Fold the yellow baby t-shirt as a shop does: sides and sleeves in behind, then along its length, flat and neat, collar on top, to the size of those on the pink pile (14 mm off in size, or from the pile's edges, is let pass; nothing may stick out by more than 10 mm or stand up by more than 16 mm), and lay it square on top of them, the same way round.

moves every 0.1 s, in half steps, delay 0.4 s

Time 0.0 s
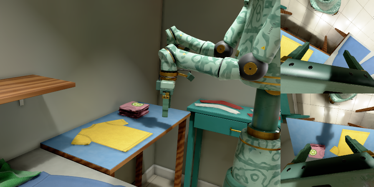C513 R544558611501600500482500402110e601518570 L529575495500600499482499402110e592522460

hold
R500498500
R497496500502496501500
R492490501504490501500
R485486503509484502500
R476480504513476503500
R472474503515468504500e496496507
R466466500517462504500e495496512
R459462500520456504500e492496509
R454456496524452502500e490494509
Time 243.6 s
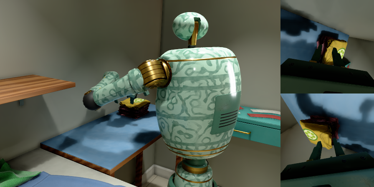C513 R493605638495580560465555424036e553539645 L467607644513575565540436566033e448578538

R507500529487472494504
R504502527488470493500
R504502527488468493500
R504502529489468494500
R504502529491468492503
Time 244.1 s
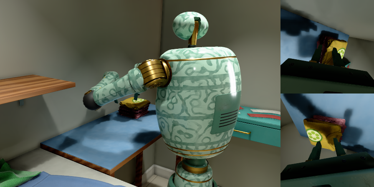C513 R497602648490588547472543414040e567543656 L467607644513575565540436566033e449578538

R505500528489468491500
R507500526488468493500
R505500528488468493500
R507502529489468491504
R505502528491468492500
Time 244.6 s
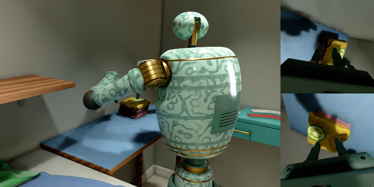C513 R498603657485594531505532405047e576547660 L467607644513575565540436566033e449577538

R505500528489468494500
R508500528488468493500
R507502526489468491500
R505508522494468492500
R502512517498470493503
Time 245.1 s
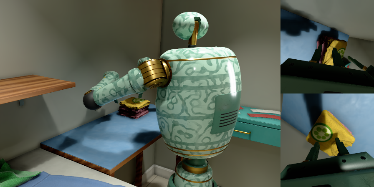C513 R500604664485597517534521408051e580550661 L467607644513575565540436566033e449577538

R501514514499472492500
R501514514499474492500
R503514515499474492500
R503516515501472493500
R503516513501472493500
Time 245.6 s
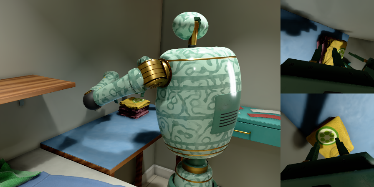C513 R501606671490599503563509423054e578552660 L467607644513575565540436566033e449577538

R503512513499474492503
R501506508499484494500
hold
hold
hold
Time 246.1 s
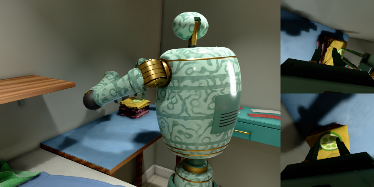C513 R502610676498600500582502443054e573554658 L467607644513575565540436566033e449577538

hold
hold
R501502498
R501506498
R502510501
R502510501
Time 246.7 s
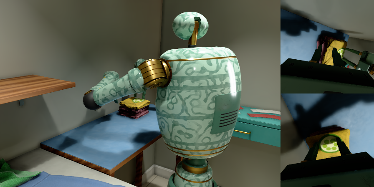C513 R502611677500600500586500448057e571555656 L467607644513575565540436566033e449577538

R500510500
R501510498502500501497
R501510498
R500510500500500500500
R500510500
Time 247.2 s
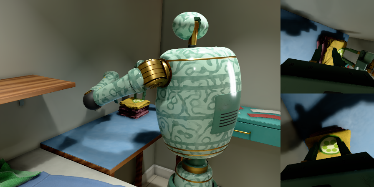C513 R502614677500600500586500448057e571556656 L467607644513575565540436566033e449578538

hold
hold
R503500500500500500503
hold
R500500500
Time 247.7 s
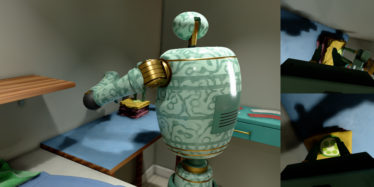C513 R502617677500600500586500448054e571557656 L467607644513575565540436566033e449577538

R500500500500500500497
hold
hold
hold
hold
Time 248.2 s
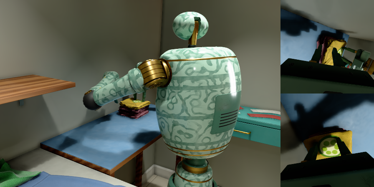C513 R502617677500600500586500448057e571558656 L467607644513575565540436566033e449577538

R501502498
hold
R500502500500500500503
R500502500
hold
R501502498500500500497
R501504498
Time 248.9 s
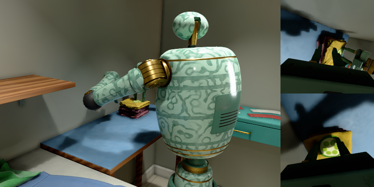C513 R502617677500600500586500448054e571558656 L467607644513575565540436566033e449577538

hold
hold
R500502500
hold
R500502500500500500503
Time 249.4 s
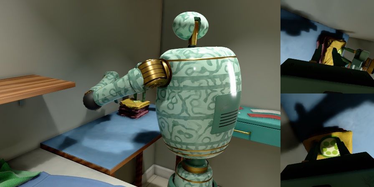C513 R502618677500600500586500448054e571558655 L467607644513575565540436566033e449577538

hold
R500502500
R500504500500500500497
hold
hold
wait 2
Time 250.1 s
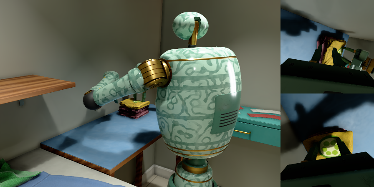C513 R502618677500600500586500448057e571558655 L467607644513575565540436566033e449578538

hold
R500494500500500500503
R502490501502500501500
R502488501502500501497
R503484500
R501478498
R498474499
R498472499
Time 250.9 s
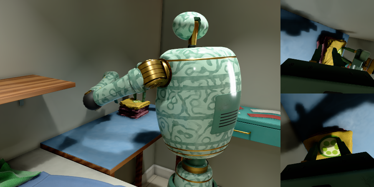C513 R502617677500600500586500448057e571558656 L467607644513575565540436566033e449578538

R501472498
R501474498500500500503
R501474498
hold
R500494500
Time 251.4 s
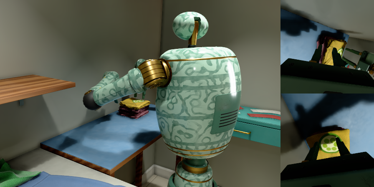C513 R502611677500600500586500448054e571555656 L467607644513575565540436566033e449577538

hold
hold
R501500498
hold
hold
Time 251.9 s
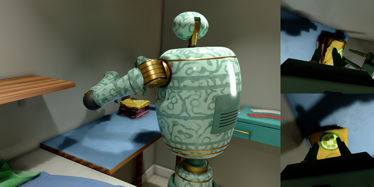C513 R502607677500600500586500448057e572553657 L467607644513575565540436566033e449577538

hold
R495498491500500500503 L496494486494496501504
R490498481500500500507 L492490472490492502508
R486498476 L491488467489490504500
R486498476500500500504 L491488467487490503505
R488498477 L493488468487490503500
R488498477500500500504 L493488468489490504504
R486496476 L493486468489492504500
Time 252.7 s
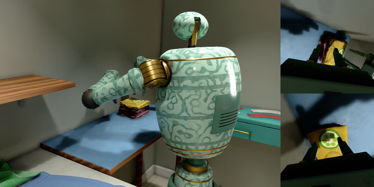C513 R500607675500600500586500448064e571553657 L466606640510578562538440570041e447576537

R486496476500500500504 L493488468489492501505
R483500473 L493488471487490500500
R480504468500500500503 L496490473487488500505
R478506464 L498490475487488500500
R479506462500500500504 L498492475487488500505
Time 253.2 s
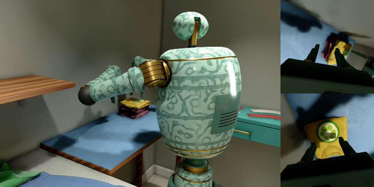C513 R496606668500600500586500448076e568552655 L464602631502584554532449579055e444571534

R479506462 L498490475487490500500
R478506464499500502503 L499490473487490500505
R478506464 L499490473488488498500
R480506468500500500500 L498492477490488500500
R485510477 L499494486493494499500
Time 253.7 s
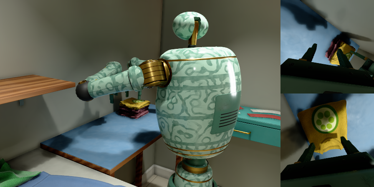C513 R491608659500600500586500448083e563553652 L463600624497590543522458588065e442566534

R493516489
R498520493
R498520493
hold
hold
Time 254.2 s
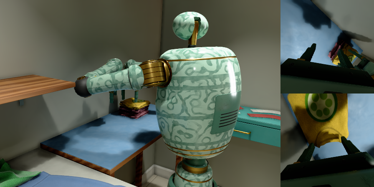C513 R486610651500600500586500448086e558554648 L463598618495593535514466593070e440561534

hold
R500500500
R500504500
R501508498
R501510498
R500510500
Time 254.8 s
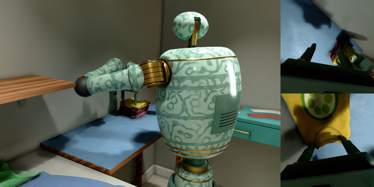C513 R485614650500600500586500448086e558556647 L463598618495594535514466593070e440561534

R500510500
R501510498
R501506498
hold
hold
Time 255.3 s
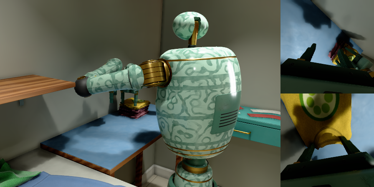C513 R485616650500600500586500448086e558558646 L463598619495594535514466593070e440561534

hold
hold
R500502500
R500504500
R501504498
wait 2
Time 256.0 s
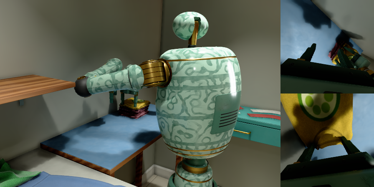C513 R485618650500600500586500448086e558559646 L463598619495594535514466593070e440561534

R502502501
hold
hold
R500502500
hold
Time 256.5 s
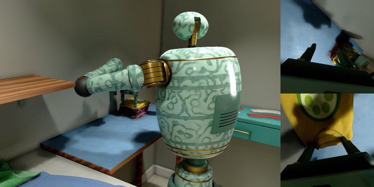C513 R485618650500600500586500448086e558559646 L463598618495594535514466593070e440561534

hold
hold
R501502498
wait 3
R500494500
R502488501
R502486501
R500484500
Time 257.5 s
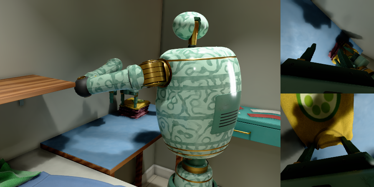C513 R485619650500600500586500448086e558559646 L463598618495594535514466593070e440561534

R500476500
R502468501
R505464504
R505464504
R503466503
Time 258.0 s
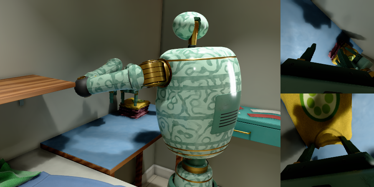C513 R485615650500600500586500448086e558558646 L463598619495594535514466593070e440561534

R503468503
R503480500
hold
hold
R500500500
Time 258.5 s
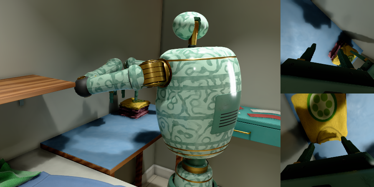C513 R486606651500600500586500448086e558553648 L463598619495594535514466593070e440561534

R503498500500502500503
R510492498500512500500
R518484497500522500503
R523480498500526500500
R523482498500526500503
R523482498500528500500
